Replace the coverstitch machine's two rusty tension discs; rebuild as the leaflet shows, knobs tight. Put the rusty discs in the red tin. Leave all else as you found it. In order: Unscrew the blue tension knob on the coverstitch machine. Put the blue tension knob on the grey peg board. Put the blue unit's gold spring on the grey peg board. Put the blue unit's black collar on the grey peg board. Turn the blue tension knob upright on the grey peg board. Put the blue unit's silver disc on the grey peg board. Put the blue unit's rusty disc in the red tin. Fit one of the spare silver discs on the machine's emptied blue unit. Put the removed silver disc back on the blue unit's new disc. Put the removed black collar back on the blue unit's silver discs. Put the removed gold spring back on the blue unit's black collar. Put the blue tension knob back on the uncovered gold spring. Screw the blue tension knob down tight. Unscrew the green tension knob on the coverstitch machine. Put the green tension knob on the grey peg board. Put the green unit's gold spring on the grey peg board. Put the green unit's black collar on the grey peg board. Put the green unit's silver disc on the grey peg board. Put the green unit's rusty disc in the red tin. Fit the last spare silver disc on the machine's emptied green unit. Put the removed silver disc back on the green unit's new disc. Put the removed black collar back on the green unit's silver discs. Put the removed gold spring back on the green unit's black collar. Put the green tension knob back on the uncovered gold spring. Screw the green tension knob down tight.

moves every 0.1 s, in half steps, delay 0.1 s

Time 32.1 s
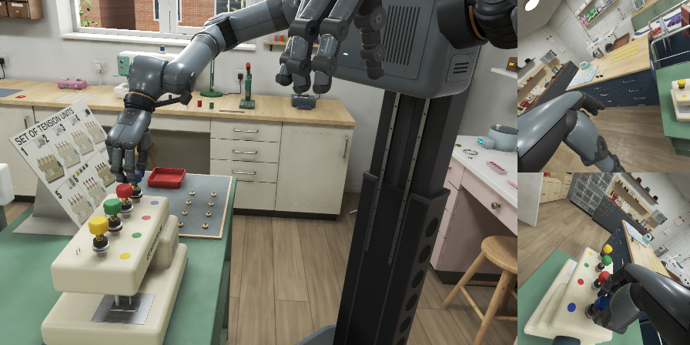C524 R442588438500600501489501401021t517527623i525565624m506564625r487541559e475519543 L523515347500600500577500563096t517513622i529394623m506393625r482393621e620513358

R497496505500418500500
R498496503500410500500
R498496503500398500500r500501499
R498498503501390498500
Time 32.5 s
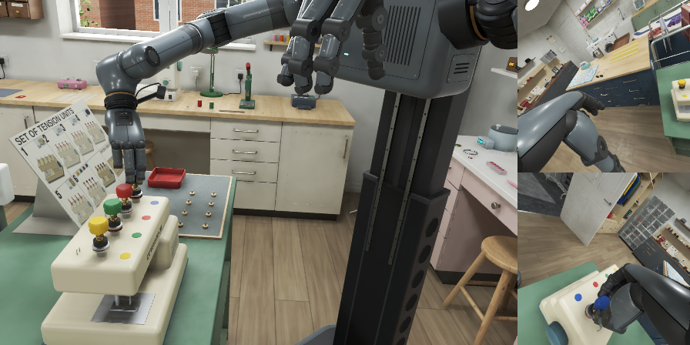C524 R442588439499600500553500415021t517527623i525565624m506565625r487542557e471520531 L523515347500600500577500563096t517513622i529394623m506393625r482393621e620513358

R499498502501386498500
R499498502501394498500t500506498i500496499m500494498
R499498502503408500500t501500500i500501500m500499500r500499501
R500496500502434501500t500499500m500501500
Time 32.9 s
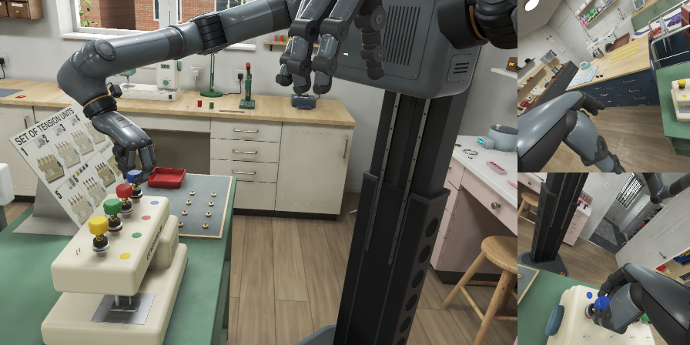C524 R442588439500600499597499475022t517526623i525565624m506565625r486542556e469521508 L523515347500600500577500563096t517513622i529394623m506393625r482393621e620513358

R502496501502468501500t500499500i500502500m500502500
R502498501502510501500t499498500i500502500m500503500
R502500501501552498500t499498500i500503500m500503500e498500552
R500500503500582500500t499495500i500505500m500507500r500499503
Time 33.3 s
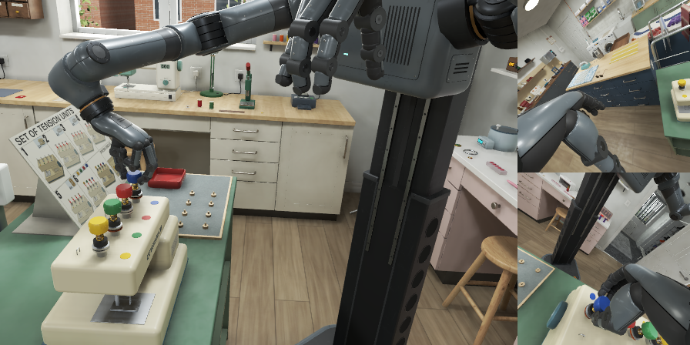C524 R442588439500600500596500472027t517524624i525568624m506568625r487541557e469521509 L523515347500600500578500563096t517513622i529394623m506393625r482393621e620513358

R500498503500602500500t500496500m500505499r500499505
R502498501498612499500t500498500r500498506
R500498500498612499500r500500506e516488606
R501498498497606500500
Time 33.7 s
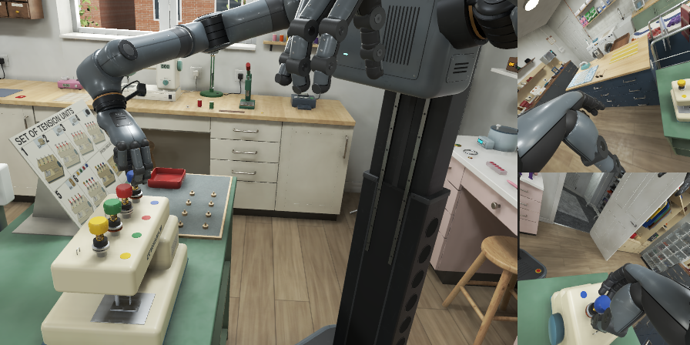C524 R442588439500600502549502413035t517521624i526572624m506573624r487540563e471520531 L523515348500600500578500563096t517513622i529394623m506393625r482393621e620513358

R502498497497596500500r500501503
R505498496496590499500e524508556 L501500498
R503498495496588499500r500500501e539554542
R502500497497590500500e553590525
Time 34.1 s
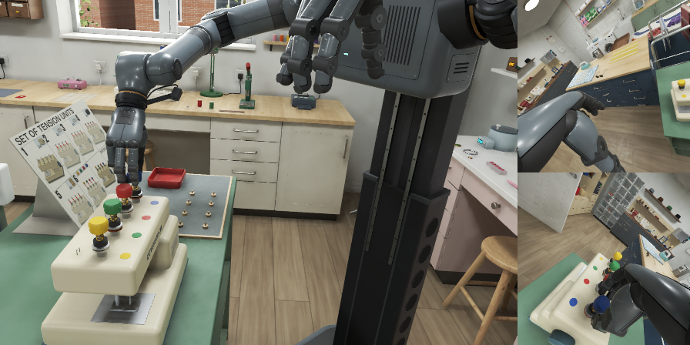C524 R442588438501600501482501402035t517521624i526572624m506573624r487541566e477523544 L523515347500600500577500563096t517513622i529394623m506393625r482393621e620513358

R500500500497594500500
R497500500499604502500
R500500497499612502500
R500500497499614502500
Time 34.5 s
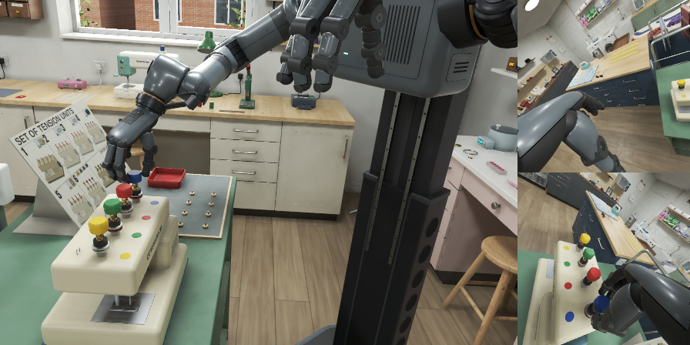C524 R442588438501600500420501440035t517521624i526572624m506573624r487540567e486541540 L523515348500600500577500563096t517513622i529394623m506393625r482393621e620513358

R497500498500614500500
R498500499502614501500
R500500500502608501500t500505500i500496500m500496500
R501500498502594501500e513522402
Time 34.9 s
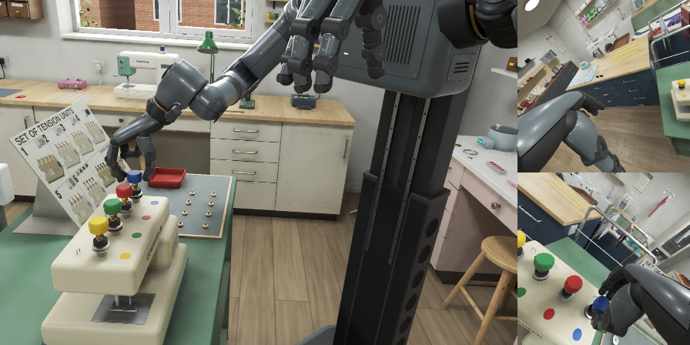C524 R441588438501600499401501517034t517522624i526571624m506572624r487540567e492553521 L523515347500600500577500563096t517513622i529394623m506393625r482393621e620513358

R501498498502570501500t500505500m500496500
R500498500502534501500t500499500i500496500m500496500
R499500502503510500500t500499500m500496500
R500500503i500496500m500496500
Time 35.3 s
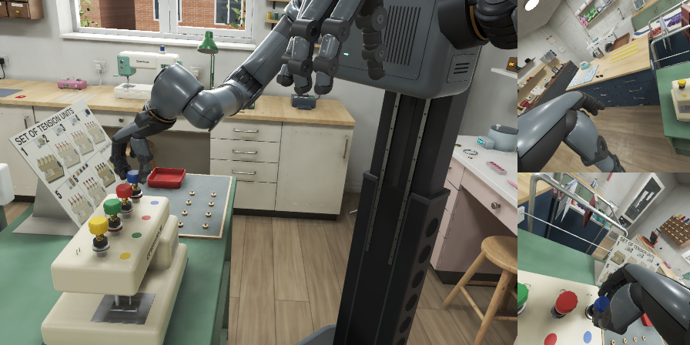C524 R441588438500600500412500547026t517523624i525566624m506567624r487540567e493554511 L523515347500600500577500563096t517513622i529394623m506393625r482393621e620513358

R502500501500500500500i500496500m500496500
R503500500500484500500i500501500m500496500
R501500498500452500500t500502500i500499500m500501500
R503500500500420500500t500508499i500497499m500498499r500500499
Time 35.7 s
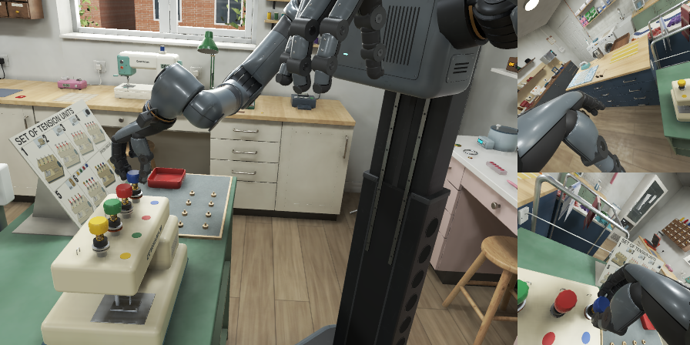C524 R441588438500600500405500533025t517523624i525566625m506564625r487540567e492553515 L523515347500600500578500563096t517513622i529394623m506393625r482393621e620513358

R502498501499400502500t501513497i500494499m500496498r500500497e480470603
R502498501499392502500t501516496i499492498m500492497
R502498501500388500500r500500497
R502498501498386499500i499490497m500491497r500500497e474432582
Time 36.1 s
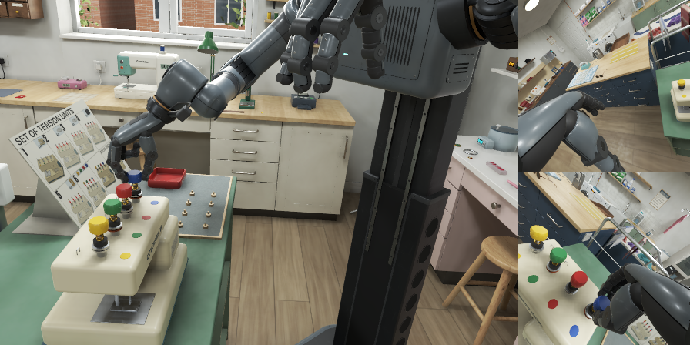C524 R442588438500600501410500457022t517527623i525565625m506564624r487541564e488545536 L523515348500600500578500563096t517513622i529394623m506393625r482393621e620513358

R502496501498388499500
R502496501498392499500r500500497
R502496501498402499500
R500496503500408500500t501514496i499491498r500500497
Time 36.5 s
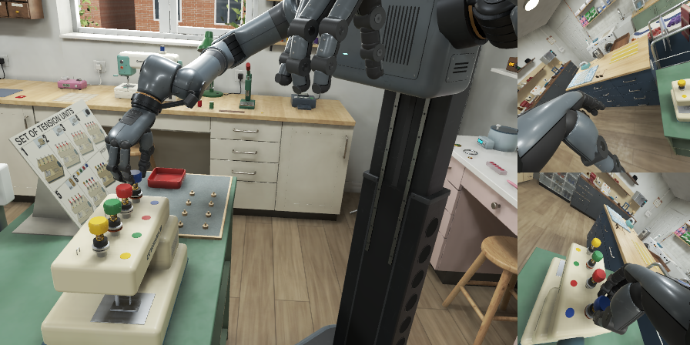C524 R442588438500600500475500403021t517527623i525565624m506564624r487541560e480529544 L523515347500600500577500563096t517513622i529394623m506393625r482393621e620513358

R499498504500412500500
R499498504500412500500
R499498504501406498500r500501498
R499498504501396498500
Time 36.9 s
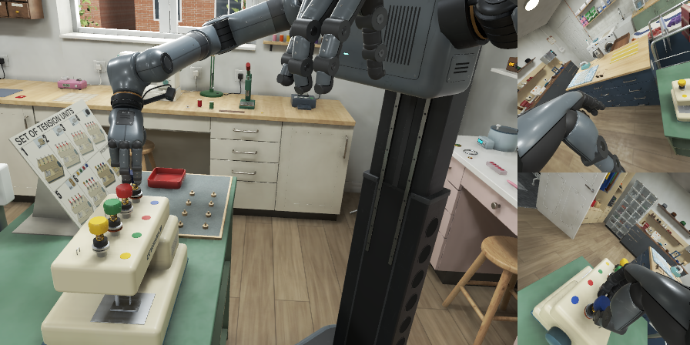C524 R442588438499600500533500406021t517527623i525565625m506564624r487541558e474523536 L523515347500600500577500563096t517513622i529394623m506393625r482393621e620513358

R499498504501388498500
R499498504503386500500r500502499 L499500502
R499498504503394500500t501508498i500495498m500495498r500501500
R499498504503408500500t500501500i500499500m500499500r500499500
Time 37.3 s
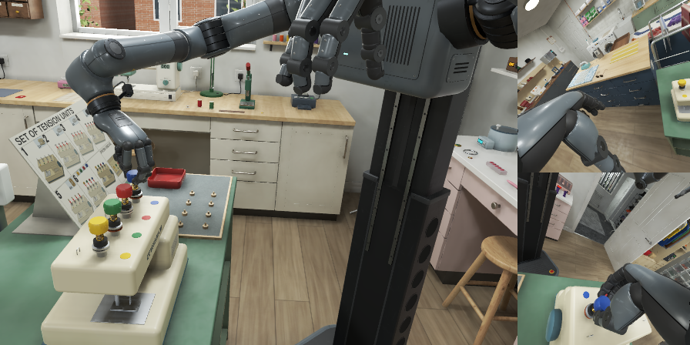C524 R442588439500600499591499459021t516526623i525565625m506564625r486543556e470524514 L523515347500600500577500563096t517513622i529394623m506393625r482393621e620513358

R499498504502432501500t500499500i500501500m500501500
R499498504502466501500t500499500i500502500m500502500
R500498503502506501500t500498500i500502500m500502500
R500500503502548501500t501498500i500503500m500502500
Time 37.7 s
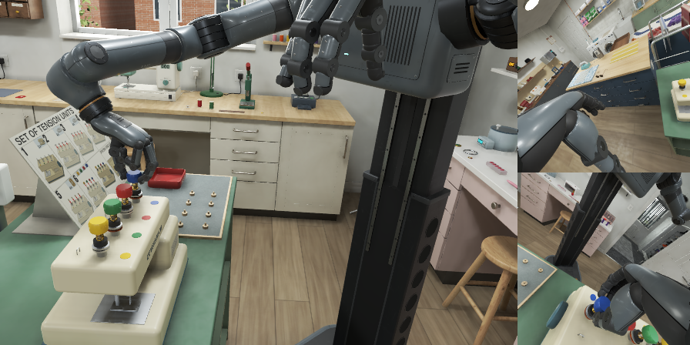C524 R442588439501600500599499485026t516524623i525567625m506567625r487541556e470523505 L523515347500600500577500563096t517513622i529394623m506393625r482393621e620513358

R502500501500580500500t501495500i501506500m500506500r500500504 L500498503
R501498498498600499500t501497500m500507499r500499505e506508607
R501498498497612500500m500505499r500499505
R501496498497614500500i500501500m500501500r500499506
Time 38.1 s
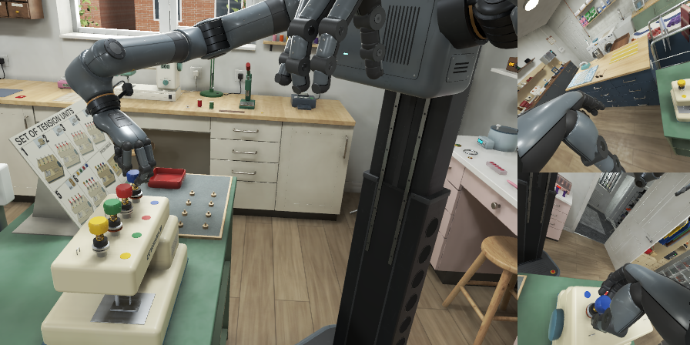C524 R442588439500600501559501420036t517521623i526573625m506574624r487540562e472524526 L522515348500600500578500563096t517513622i529394623m506393625r482393621e620513358

R502496497498610499500r500500505
R502496497497604500500 L503500500
R503500495496596499500e532520559
R505498493496594499500r500500501e547562538
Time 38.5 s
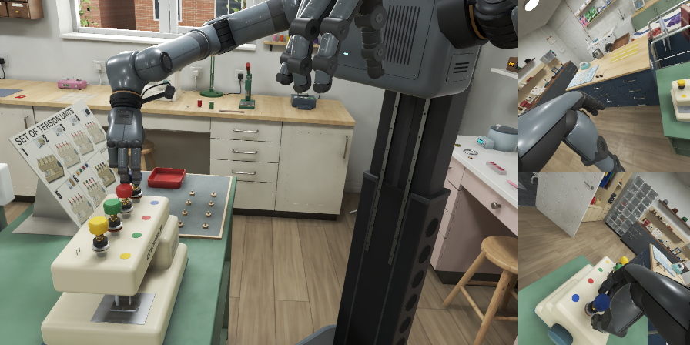C524 R442588439501600502489502401036t517520623i526573625m506573625r487540566e477525542 L523515347500600500578500563096t517513622i529394623m506393625r482393621e620513358

R503498495496598499500e552578519
R502498497497604500500
R501498496497610500500
R501498496499612502500
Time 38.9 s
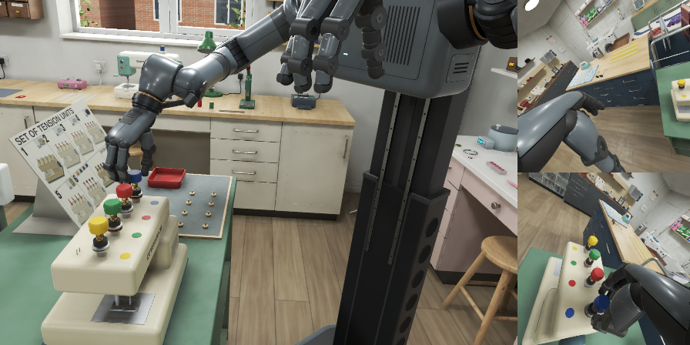C524 R442588438502600500430501429036t517520623i526573625m506573625r487540567e487541541 L523515348500600500577500563096t517513622i529394623m506393625r482393621e620513358

R500498497499614502500
R500498497499614502500
R500500497502612501500t500501500i500499500m500499500
R501500498502602501500t500505500i500495500m500495500e514526395
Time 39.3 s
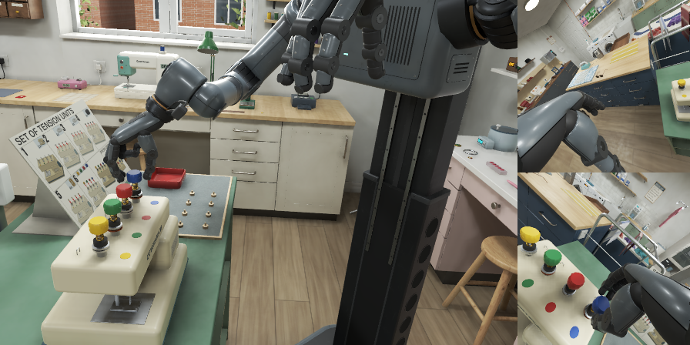C524 R441588438501600500400501504035t517521623i526573625m506573625r487540567e493554523 L523515347500600500577500563096t517513622i529394623m506393625r482393621e620513358

R501498498502588501500m500495500
R501498498502558501500i500495500m500495500
R501498498500526500500t500499500i499495500m500495500
Ri500495500m500495500
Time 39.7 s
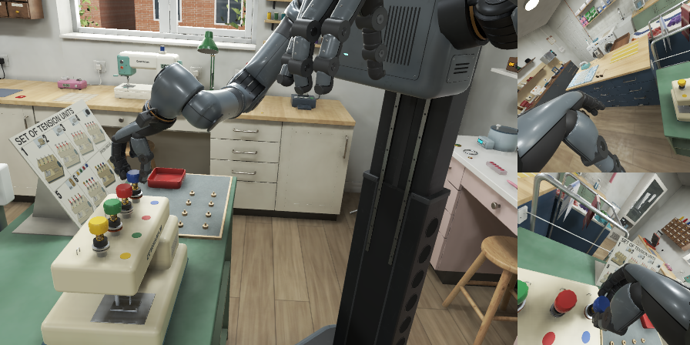C524 R441588438501600500411501546026t517524624i525567625m506567625r487540567e495556510 L523515347500600500577500563096t517513622i529394623m506393625r482393621e620513358

Ri499495500m500495500
R500500500i500499500m500495500
Rm500494500
R503500500500490500500t501505499i500496499m500498499
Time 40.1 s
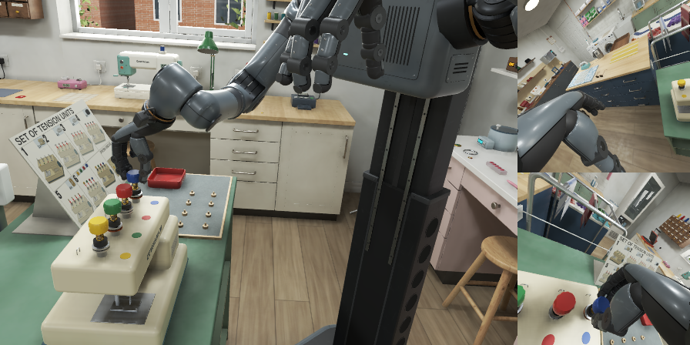C524 R441588438501600500412501547025t517522624i525565625m506562625r487540567e495556510 L523515348500600500577500563096t517513622i529394623m506393625r482393621e620513358

R503500500499460502500t501511498i499493498m500496497r500500498
R502500501499426502500t501516497i499490497m500494496r500500497e486488580
R502498501500402500500t501515497m500492497
R502498501500394500500t501515497i499490497m500492497r500500497
